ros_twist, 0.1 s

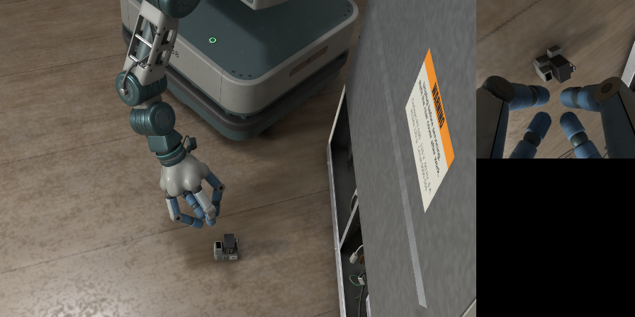R 381 -462 122, 57 8 -82, 82 -18 55, 24, tips 0 -22 156, 20 0 155, 0 21 155, -21 0 155. Camera 945 -1033 1376, -40 46 -79, 70 72 7

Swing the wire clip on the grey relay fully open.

twist: {linear: {x: 0.043, y: 0.004, z: -0.041}, angular: {x: -0.25, y: -0.03, z: 0.46}}
gripper: {position: 0.025}
thumb: {thumb_x: 0.000, thumb_y: -0.075, thumb_z: 0.035}
index: {index_x: 0.109, index_y: 0.000, index_z: 0.044}
middle: {middle_x: 0.000, middle_y: 0.099, middle_z: 0.045}
ring: {ring_x: -0.099, ring_y: 0.000, ring_z: 0.045}
